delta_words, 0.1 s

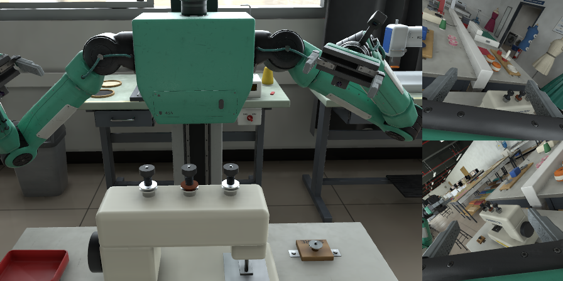R -380 197 728, 81 7 -58, -56 41 -72, 110. L 231 173 694, -43 7 -90, -88 -27 40, 110. Base. Camera 576, 0 39 92, 100 0 0

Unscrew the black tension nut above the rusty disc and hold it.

R away 1 tipaway 0 L left 5 down 1 near 2 tipaway 2 tipright 1 close 40 B500500500
